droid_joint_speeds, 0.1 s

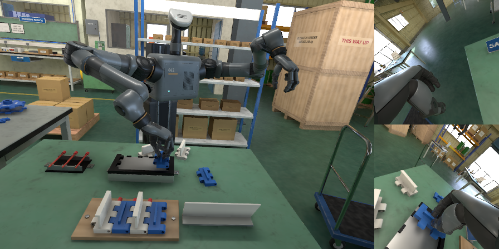R joints 47 101 -58 117 126 -41 -48, 500 -305 81, 4 4 -100, 48 88 6, 1, tips 16 39 123, 24 56 125, 6 56 125, -13 42 57. L joints 67 70 -36 114 70 -92 53, 598 207 326, 0 0 -100, -100 0 0, 38, tips 17 -20 124, 26 -74 125, 6 -74 125, -13 -40 67. Torso joints 636. Base. Camera 1086 -622 458, -76 55 -36, 56 83 8

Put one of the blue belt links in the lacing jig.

[0.00, -0.12, -0.01, -0.15, 0.07, -0.12, -0.03, 1.00, 0.000, 0.000, 0.000, 0.000, 0.000, 0.000, 0.000, 0.000, 0.000, 0.000, 0.000, 0.000, 0.01, -0.01, -0.01, -0.01, -0.01, 0.00, 0.00, 0.60, 0.000, 0.000, 0.000, 0.000, 0.000, 0.000, 0.000, 0.000, 0.000, 0.000, 0.000, 0.000, 0.000, 0.000, 0.000, 0.00]
